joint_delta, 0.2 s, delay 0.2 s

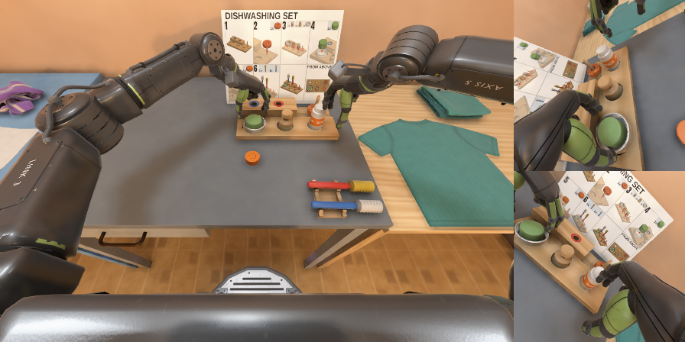R joints 116 53 -112 108 -105 59 -127, 532 -218 972, 0 0 -100, 99 14 0, 68, tips 15 5 125, 23 88 125, 6 88 125, -10 40 66, -21 39 60. L joints 86 18 -79 62 97 -62 -24, 608 11 924, 0 -1 -100, -43 90 0, 70, tips 15 -4 125, 23 -90 126, 6 -89 125, -10 -41 65, -22 -39 59. Torso joints 352. Base. Head 0 54. Camera 96 -2 1311, 58 0 -82, 0 -100 0

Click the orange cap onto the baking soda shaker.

R494472506520481512553501t500500500i500499500m501500500r500500499l500500500 L514613493674460503638499t500500500i500500500m500499500r500500500l500500500 B500500500 E501500
